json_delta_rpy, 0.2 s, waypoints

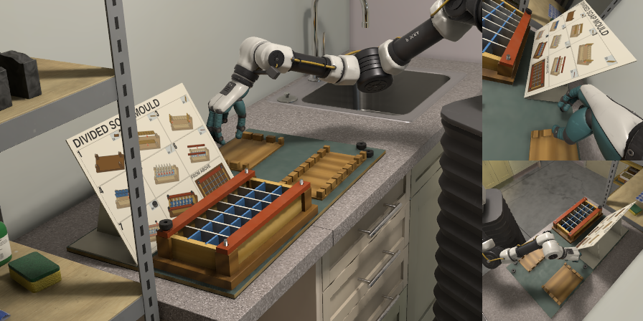R 506 -483 115, 0 0 -100, 100 9 0, 37, tips 15 21 124, 24 73 126, 6 73 125, -10 40 66, -22 39 59. Base. Camera 1240 1172 815, -39 -84 -39, -90 44 -6

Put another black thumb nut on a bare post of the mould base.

{"arm": {"position": {"x": 34.0, "y": -28.2, "z": -22.7}, "rotation": {"roll": -0.3, "pitch": -0.3, "yaw": -8.5}, "thumb": {"thumb_x": 0.2, "thumb_y": 0.0, "thumb_z": 0.0}, "middle": {"middle_x": 0.1, "middle_y": 0.4, "middle_z": 0.4}, "ring": {"ring_x": 0.0, "ring_y": 0.0, "ring_z": -0.7}, "little": {"little_x": 0.1, "little_y": 0.0, "little_z": 0.0}}, "base": {"forward": -0.1, "left": 0.0, "turn_left": 0.0}}
